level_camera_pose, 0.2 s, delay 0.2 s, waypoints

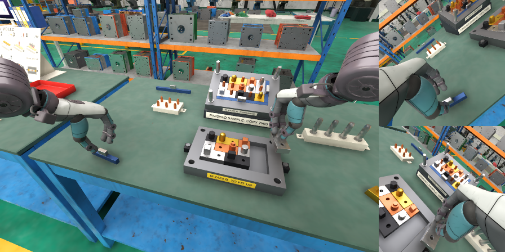R 266 318 392, 0 100 0, -7 0 100, 4, tips 21 42 153, 34 68 155, 9 65 153. L -270 358 385, 0 100 0, -43 0 -90, 27, tips 21 -34 153, 34 -82 155, 9 -82 154. Base. Camera 425, 0 61 79, 100 0 0
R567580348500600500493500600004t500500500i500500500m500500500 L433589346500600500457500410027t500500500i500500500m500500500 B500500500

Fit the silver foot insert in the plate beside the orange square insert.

R557581349500600500500500600000t502521493i497489496m500494497 L433589346500600500457500410028
